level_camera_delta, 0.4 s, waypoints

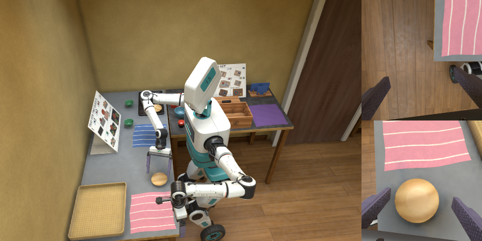R -139 1362 1071, -10 86 -51, -98 0 19, 122. L -7 1206 657, 0 100 0, -25 0 97, 128. Base. Camera 2227, 0 65 76, 100 0 0

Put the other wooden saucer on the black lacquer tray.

R505501491498496500500 L501499501 B500500500
